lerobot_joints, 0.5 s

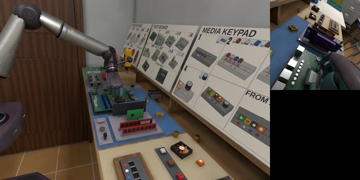R joints -24 36 -14 80 -29 72 121, 598 21 23, 14 2 -99, -9 -100 -3, 17, tips 17 25 107, 17 68 108, 6 45 63, -11 42 56, -22 42 51. Torso joints 506. Base. Camera 404 -673 372, 34 86 -38, 94 -34 6
{"j1.pos": -24.0, "j2.pos": 36.2, "j3.pos": -14.3, "j4.pos": 79.9, "j5.pos": -29.1, "j6.pos": 71.5, "j7.pos": 120.9, "grip.pos": 18, "thumb_x.pos": 17.3, "thumb_y.pos": 24.6, "thumb_z.pos": 106.6, "index_x.pos": 17.0, "index_y.pos": 68.5, "index_z.pos": 107.9, "middle_x.pos": 6.3, "middle_y.pos": 44.7, "middle_z.pos": 63.1, "ring_x.pos": -10.5, "ring_y.pos": 42.3, "ring_z.pos": 55.8, "little_x.pos": -22.2, "little_y.pos": 42.0, "little_z.pos": 50.7, "t1.pos": 506.2, "forward.pos": 0.0, "left.pos": 0.0, "turn_left.pos": 0.0}

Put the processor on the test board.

{"j1.pos": -23.9, "j2.pos": 36.9, "j3.pos": -14.3, "j4.pos": 80.7, "j5.pos": -29.3, "j6.pos": 69.8, "j7.pos": 121.2, "grip.pos": 2, "thumb_x.pos": 17.1, "thumb_y.pos": 31.4, "thumb_z.pos": 104.3, "index_x.pos": 18.2, "index_y.pos": 61.5, "index_z.pos": 105.0, "middle_x.pos": 6.3, "middle_y.pos": 44.8, "middle_z.pos": 63.1, "ring_x.pos": -10.7, "ring_y.pos": 42.5, "ring_z.pos": 55.7, "little_x.pos": -21.7, "little_y.pos": 41.5, "little_z.pos": 50.9, "t1.pos": 506.2, "forward.pos": 0.0, "left.pos": -0.1, "turn_left.pos": 0.0}
